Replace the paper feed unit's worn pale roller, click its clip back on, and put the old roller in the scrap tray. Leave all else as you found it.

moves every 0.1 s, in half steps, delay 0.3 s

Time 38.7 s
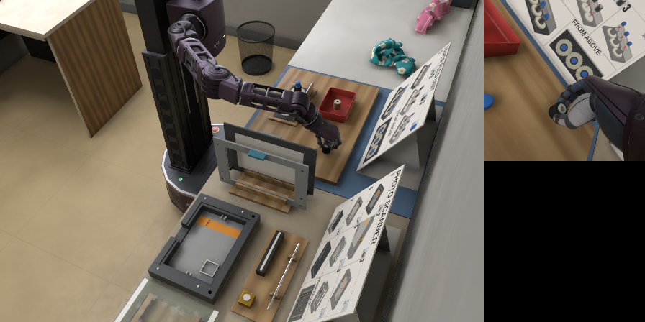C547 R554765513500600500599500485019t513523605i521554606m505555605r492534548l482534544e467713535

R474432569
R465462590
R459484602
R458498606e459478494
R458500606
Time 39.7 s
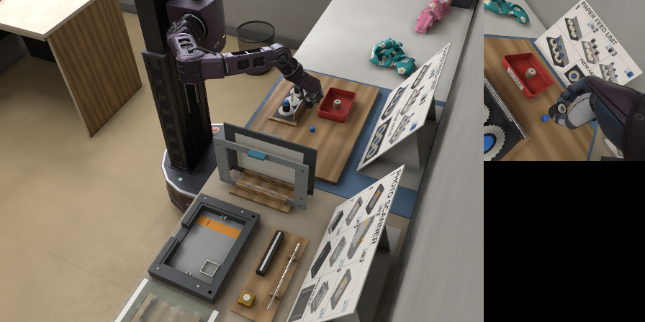C547 R539745549501600499599499485019t513523605i520554606m505555605r491535547l482535543e451698533

R471518580e517486508
R482528552
R491532527
R496524510
hold
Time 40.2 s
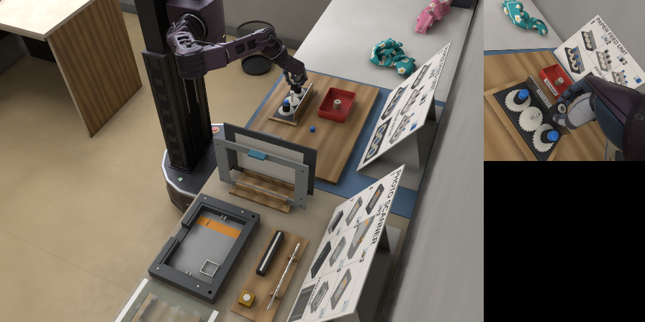C547 R530747572501600500599499485019t513523605i520554606m505555605r491535547l482535543e454695534

hold
R500498503499500501500
hold
hold
hold
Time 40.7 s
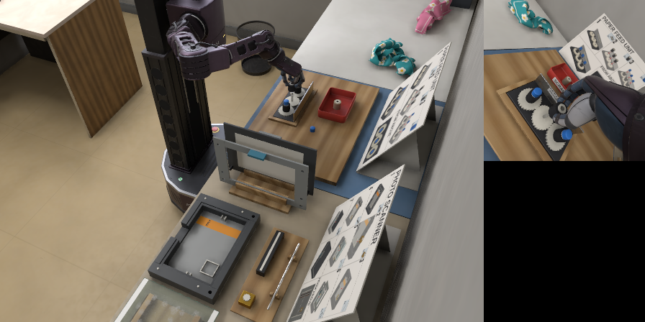C547 R529751574500600500599500485019t513523605i520554606m505555605r491535547l482535543e455696534

hold
R501500501
hold
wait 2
R501504501
R503508500
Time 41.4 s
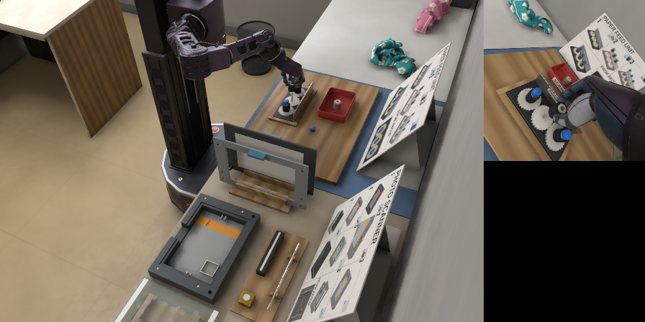C547 R529751574500600500599500485019t513523605i520554606m505555605r491535547l482535543e455696534

R503510500
R503510500501500499500
R501512501
R499516501
R499522501
R500528503
